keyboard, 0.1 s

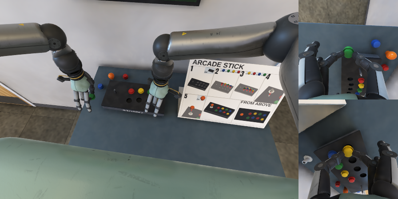R 45 599 342, -1 100 0, -48 0 -88, 18, tips 0 -19 144, 23 79 145, 0 17 146, -23 79 145. L -283 583 362, 0 100 0, 15 0 99, 18, tips 0 19 144, 23 -78 145, 0 -17 146, -23 -78 145. Base. Head 8 60. Camera 1476, 0 87 50, 100 0 0

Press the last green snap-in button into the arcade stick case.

R> f1 k1 x15 L> x15
